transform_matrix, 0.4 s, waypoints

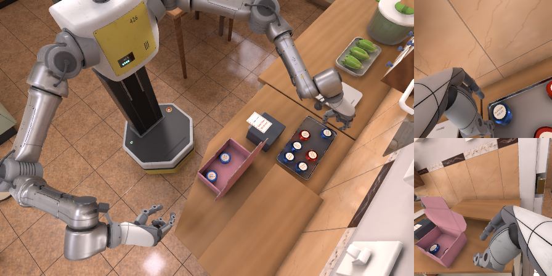R 647 -337 169, -13 73 -67, 98 18 0, 16, tips 15 28 134, 17 73 135, 6 47 80, -11 43 71. L 895 373 71, 7 2 -100, -96 -25 -7, 31, tips 13 -18 134, 17 -83 135, 7 -47 80, -11 -43 71. Base. Camera 806 -311 896, -29 31 -90, 74 67 -1
right matrix: -0.118 0.984 -0.132 0.647 0.655 0.177 0.734 -0.337 0.746 0.000 -0.666 0.169; gripper: 0.016; thumb: 0.015 0.028 0.134; index: 0.017 0.073 0.135; middle: 0.006 0.047 0.080; ring: -0.011 0.043 0.071
left matrix: 0.253 -0.965 0.071 0.895 -0.967 -0.252 0.022 0.373 -0.004 -0.074 -0.997 0.071; gripper: 0.031; thumb: 0.013 -0.018 0.134; index: 0.017 -0.083 0.135; middle: 0.007 -0.047 0.080; ring: -0.011 -0.043 0.071
base: 0.000 0.000 0.000

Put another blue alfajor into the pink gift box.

right matrix: -0.118 0.984 -0.132 0.647 0.655 0.177 0.734 -0.337 0.746 0.001 -0.666 0.169; gripper: 0.017; thumb: 0.015 0.027 0.135; index: 0.017 0.073 0.136
left matrix: 0.253 -0.965 0.071 0.896 -0.968 -0.252 0.023 0.368 -0.004 -0.074 -0.997 0.064; gripper: 0.035; thumb: 0.012 -0.014 0.134; index: 0.016 -0.087 0.135; ring: -0.011 -0.044 0.071
